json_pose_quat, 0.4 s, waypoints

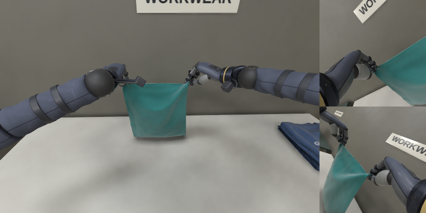R 716 -122 1184, 46 50 -73, 50 54 68, 0, tips 18 43 124, 21 55 127, 4 48 126, -12 47 121, -28 49 109. L 697 143 1186, 61 1 -80, -80 -1 -61, 0, tips 18 -50 121, 24 -57 126, 5 -51 123, -13 -50 122, -28 -51 109. Base. Head 0 33. Camera 140 0 1438, 84 0 -54, 0 -100 0
{"right": {"position": [0.716, -0.122, 1.184], "rotation": [0.132, 0.340, 0.867, 0.339], "gripper": 0.000, "thumb": [0.018, 0.043, 0.124], "index": [0.021, 0.055, 0.127], "middle": [0.004, 0.048, 0.126], "ring": [-0.012, 0.047, 0.121], "little": [-0.028, 0.049, 0.109]}, "left": {"position": [0.697, 0.143, 1.186], "rotation": [0.228, -0.676, 0.664, -0.223], "gripper": 0.000, "thumb": [0.018, -0.050, 0.121], "index": [0.024, -0.057, 0.126], "middle": [0.005, -0.051, 0.123], "ring": [-0.013, -0.050, 0.122], "little": [-0.028, -0.051, 0.109]}, "base": [0.000, 0.000, 0.000], "head": [0.000, 0.576]}

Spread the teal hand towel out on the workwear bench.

{"right": {"position": [0.674, -0.123, 1.151], "rotation": [0.130, 0.338, 0.868, 0.339], "thumb": [0.020, 0.080, 0.102], "index": [0.018, 0.029, 0.115], "middle": [0.005, 0.036, 0.119], "ring": [-0.012, 0.048, 0.122], "little": [-0.028, 0.050, 0.109]}, "left": {"position": [0.656, 0.142, 1.153], "rotation": [0.193, -0.687, 0.674, -0.189], "thumb": [0.020, -0.076, 0.105], "index": [0.019, -0.036, 0.116], "middle": [0.005, -0.046, 0.120]}, "base": [0.000, 0.000, -0.001]}
